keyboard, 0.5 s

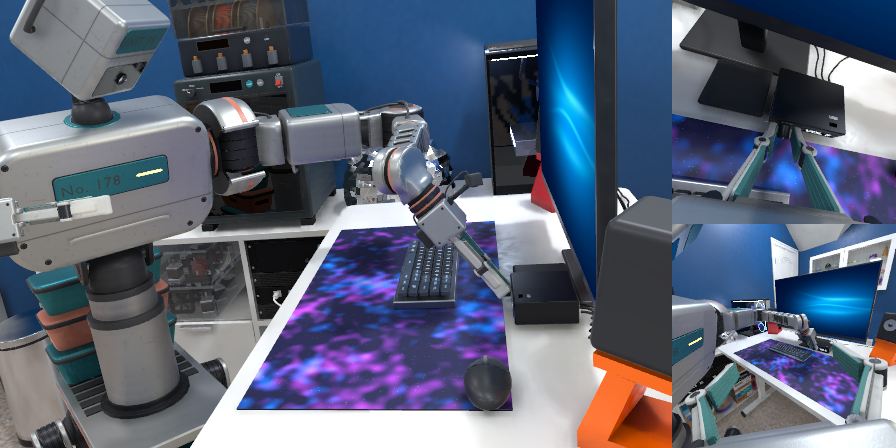R -383 216 964, 87 7 49, 50 -17 -85, 144. L 228 468 1075, 57 80 -19, -20 -9 -98, 25. Camera 504, -4 29 96, 99 12 0

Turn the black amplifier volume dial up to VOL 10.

L> a1 f1 s5 i20 l4
